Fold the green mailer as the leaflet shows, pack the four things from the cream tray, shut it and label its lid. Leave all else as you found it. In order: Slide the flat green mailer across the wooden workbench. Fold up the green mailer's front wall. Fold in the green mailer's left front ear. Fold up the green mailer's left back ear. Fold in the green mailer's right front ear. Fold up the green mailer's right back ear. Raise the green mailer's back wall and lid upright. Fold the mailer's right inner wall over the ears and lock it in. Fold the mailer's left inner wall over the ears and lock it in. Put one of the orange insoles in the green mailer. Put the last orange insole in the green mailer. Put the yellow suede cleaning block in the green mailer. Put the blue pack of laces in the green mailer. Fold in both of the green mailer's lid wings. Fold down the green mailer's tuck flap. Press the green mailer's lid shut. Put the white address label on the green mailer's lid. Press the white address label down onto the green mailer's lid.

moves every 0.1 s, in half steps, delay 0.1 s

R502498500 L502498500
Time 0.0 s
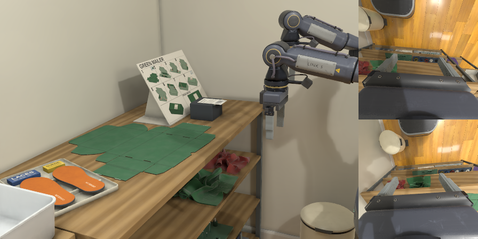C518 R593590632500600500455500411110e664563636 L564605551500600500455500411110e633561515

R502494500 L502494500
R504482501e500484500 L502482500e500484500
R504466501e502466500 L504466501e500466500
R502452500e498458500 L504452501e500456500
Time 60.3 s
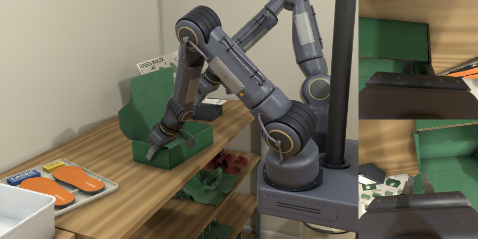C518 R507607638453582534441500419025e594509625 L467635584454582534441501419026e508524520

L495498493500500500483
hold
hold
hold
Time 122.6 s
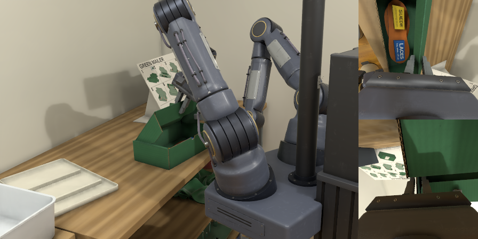C518 R509615634421509560439500421017e573541631 L491603614462587530430451553019e493515531

R568492457498504502500 L503508494501500504504
R576490472493514505500 L514522486508500513500e513498508
R576490504488530511500 L523536477514500518509
R571492544482548516500 L525544477514500518500
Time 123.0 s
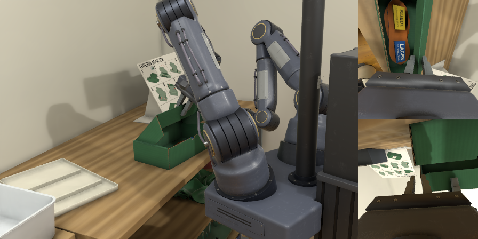C518 R523614628425510566434495425017e573543633 L493606612456583534434445551022e495515531

R563496569475550519500 L523544479509500511510
R550500575471534522500 L519542482498500498500
R539502572466516524500 L512536485490500486511
R529504571464504525500 L510528487483500477500
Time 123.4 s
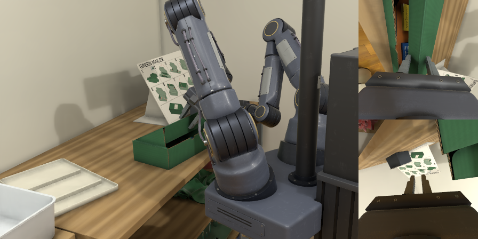C518 R535614642445516582418471451017e585543636 L498615609453580537436440549047e500515535

R521504567464496527503e615450467 L510516489479500473508
R521504567462494527500 L510510489477500473500
R521504567462492527500 L512506487477500473509
R519506565464492525500 L512504487479500473500
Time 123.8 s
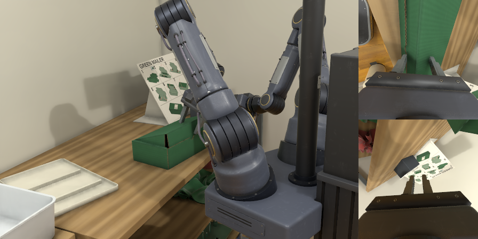C518 R540615658440526575427443462020e609532629 L500618607468592524427461556067e494517536

R519506567464492525500 L512504487480500471507
R519506567464492527500 L512504487480500471500
R519506565464494527500 L510510489479500473500
R519506565464494527500 L507520491479500475500
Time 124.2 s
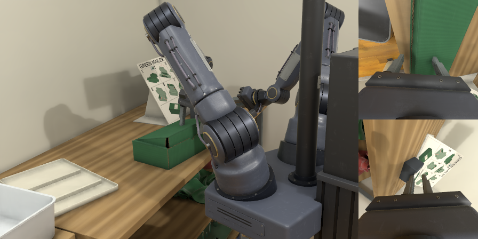C518 R544616672431531565441423474020e623530624 L503619605486598511422482560076e486521536

R521504567464494527500 L505526493483500477500
R519504565464494525500 L503520494
R520504563466494526503 L501512496
R522504564466494526500 L501512496
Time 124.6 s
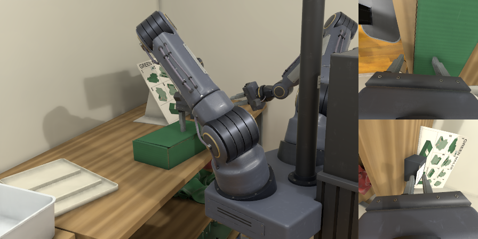C518 R549618689421532552461408498020e635539625 L504623604499600500421499561076e481527539

R516504557468494524500 L501514496498500498500
R508504531480496513500 L501514496
L501514496
hold
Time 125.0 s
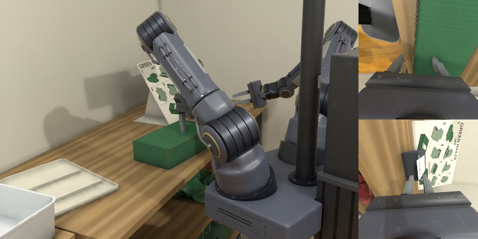C518 R552619699415530543473405514023e637547629 L504624604499600501420499561076e481527539

L501514496
hold
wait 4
R499496496
hold
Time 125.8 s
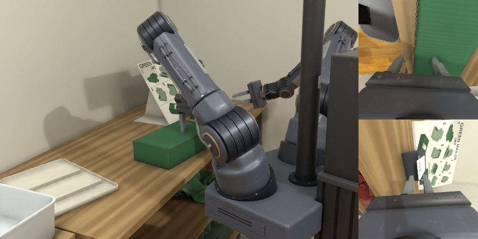C518 R552619699415530543474405514023e637547629 L504624604498600501420498561076e481527540

hold
R496500501 L499508496497500495497
R481506509 L491480493
R465512517 L479448491499500496482
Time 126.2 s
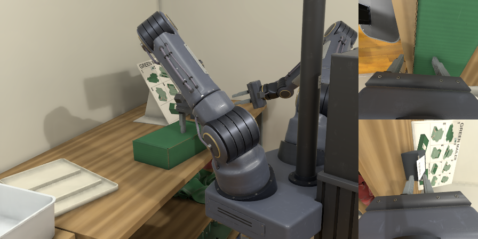C518 R551619699415530544474405514023e637547629 L504624604499600500420499561076e481527540

R459510521 L454442486
R463510519 L430460478500500500467
R468508516 L419470475498500500500
R474506511 L421474475498500500479
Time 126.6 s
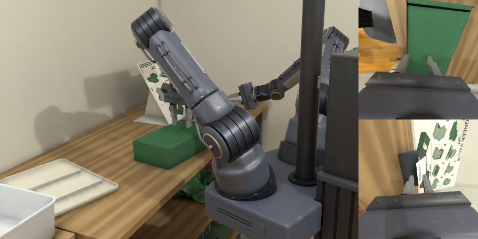C518 R543623704415530543474405514023e632552635 L492614601500600500420500561043e478524531

R476504511 L416474476500500500500
R477504509500500500477 L422478477e476504468
R485496504 L452486485
R496492499 L485494492
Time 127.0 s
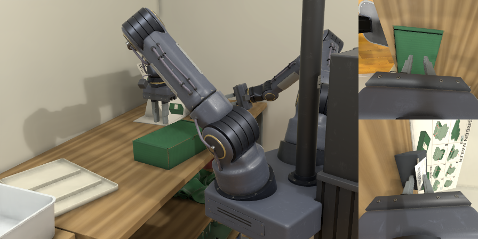C518 R537624707415530543474405514023e629555638 L475609597500600500420501560028e474524523

R502490498
R501490496
hold
R503498496
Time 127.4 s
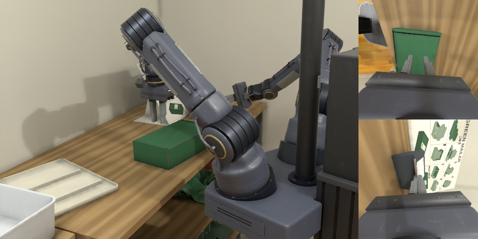C518 R537622707415529543474404514000e628554637 L475608597500600500420500561028e473524522

R509488493
R518474488e512480485
R526466483
R531462482
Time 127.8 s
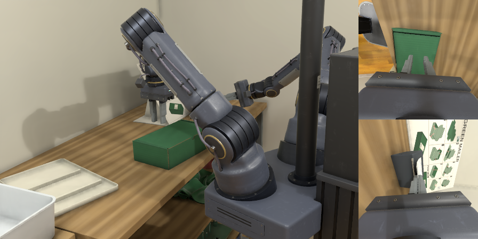C518 R540618706415530543474405514000e630552636 L475608597500600500420500561028e473524523

R537460477
R544458476
R546456474
R542458475
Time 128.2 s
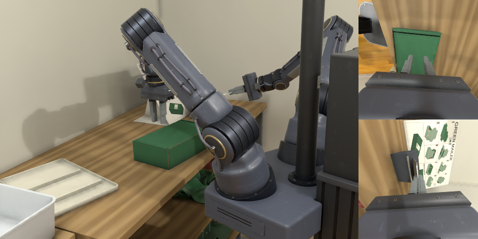C518 R547611702415530544473405514000e633542629 L475608597500600500420500561028e473524523

R524474485
hold
hold
hold
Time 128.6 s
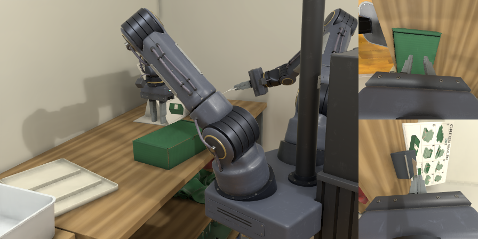C518 R553606699415530543474405514000e634536623 L475609597500600500420500561028e473524523

R482496457500502500500
R463494416500504500500e514480474
R457490401500506498500
R458492406
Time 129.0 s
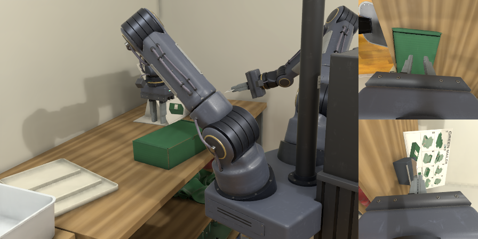C518 R549605690416530545474405515000e636534620 L475609597500600500420500561028e473524523

R455494403500504500500
R455494403498504500500
R456494405498504498500
R454494405500504498500
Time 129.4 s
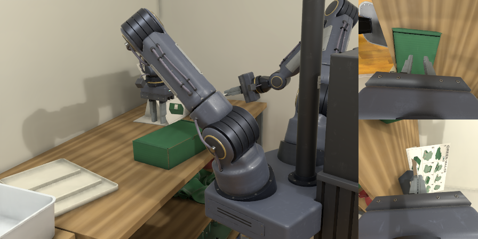C518 R538604667418531548473405517000e632527615 L475609597500600500420500561028e473524523

R452496409500506498500
R448496410
R447496414498504500500
R445500416498506500500
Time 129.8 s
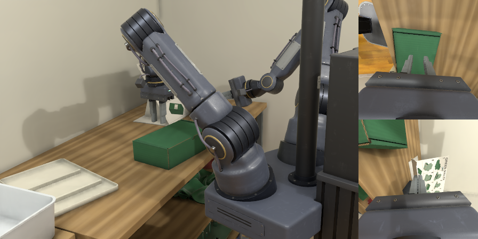C518 R527603647420532550473405517000e622521614 L474609597500600500420500561028e473524523

R439502415500506498500
R434502418500506498500
R434502422
R432504422498504500500
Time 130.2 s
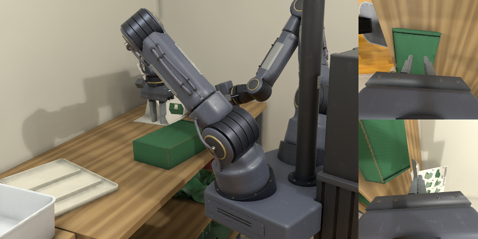C518 R513604630422533554473406519000e605523620 L474609597500600500420500561028e473524523

R432504422498506498500
R436506425500506498500
R452516441500504500500
R469528461
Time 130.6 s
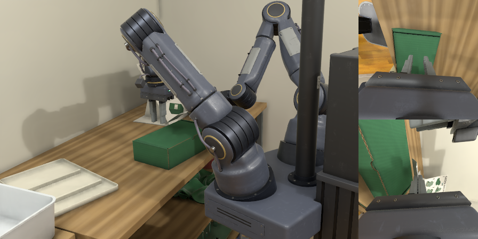C518 R499605613425534556472406520000e580528623 L474609597500600500420500561028e473524523

R491534481
R506536487 L505500505
R512532489 L520508533
R511532493 L534516563
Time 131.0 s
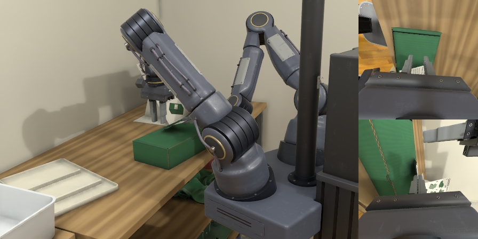C518 R497613609425534557473406521000e566536624 L475609598500600500420500560028e473524523

R509530495 L542522576
R507526495 L542522576
R505514495 L535530557
L525540538
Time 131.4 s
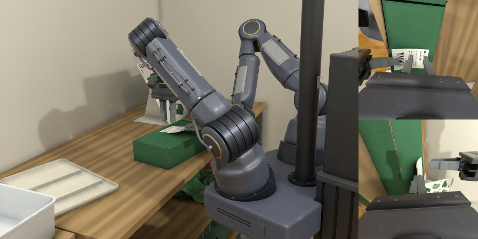C518 R498619608425534556473406521000e561542625 L484614614500600499420501561028e476531538

L514540518
L507536505
L502528498
L501522496
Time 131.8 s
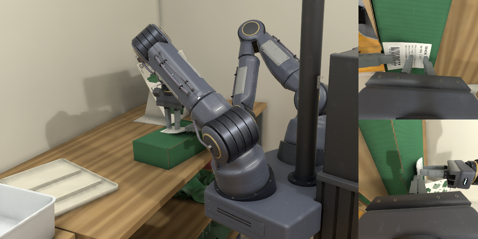C518 R498620608425535556473406521000e560543625 L486622618500600499420500561028e477536545

L500518498
hold
hold
R500494500502500502514
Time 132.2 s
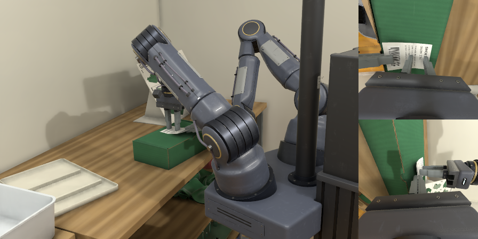C518 R498620608425535556472406521000e560543626 L486623618501600500420501561028e477536545

hold
hold
hold
R502500498500500500500
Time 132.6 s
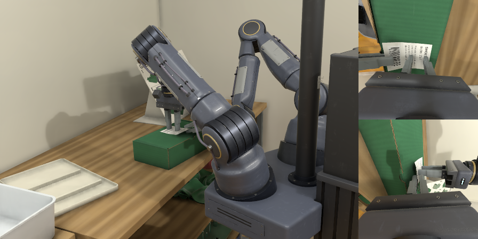C518 R498619608425535556473406521013e560542626 L486623618501600500420501561028e477537546

R505502497
R507500495
R516494488
R527488479 L501508496
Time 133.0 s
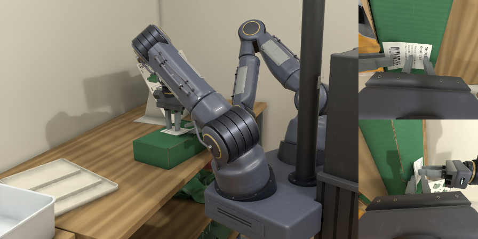C518 R499619608425535556472406521014e560542625 L486623618500600500420500561028e477536545

R541484469497500495500 L503492494
R547482464493502491505e511478491 L510476489
R550482462492500487500e522468489 L527472477
R550482462488500484513e534456485 L541484469
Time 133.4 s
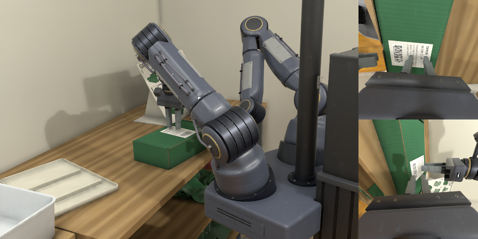C518 R508616601427540555468408525014e561539624 L488620617500600500420500561028e477535544

R547484464485500480500e551448483 L536502473
R541486469485500480500e559448482 L523516481
R523492481490500486500e542470490 L511524491
Re517490496 L505526495
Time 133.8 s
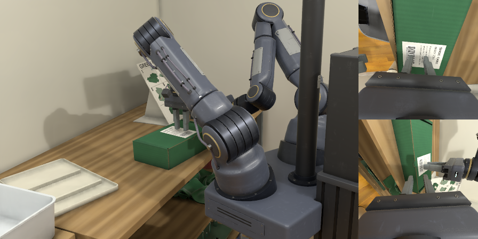C518 R517613594433555550456416533027e571528620 L494622612500600500420500561028e479531542

R500500498 L500516498
L498504498
L497472494
L492436487500498500508
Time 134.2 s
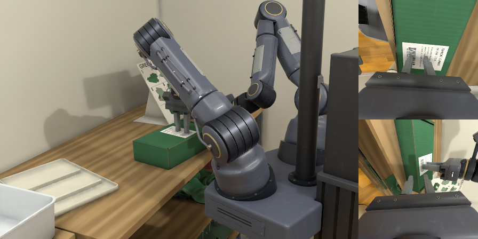C518 R517613594434556550455417534027e573527619 L494623611500600500421500561028e478532542

L481428465504492503500e497464447
L470442441505486505515e494460426
L459458428505482505500
L458464426505482507508
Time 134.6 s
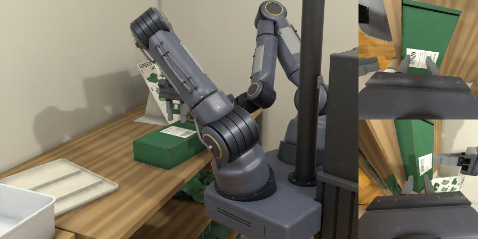C518 R517613594434556550455417534027e573527619 L489610602497600503416496554043e478524531

L458468426505482507500
L456468423507482507507
L456468425507482505500
L456466423505482505508
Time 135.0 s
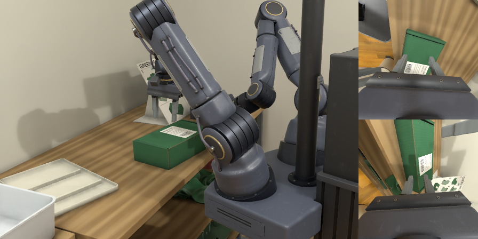C518 R517613594434556550455417534027e574527619 L479603586492599508410489542058e481515512

L458468426505482507500
L463470432505484507500
L477480459503490505500
L492494485
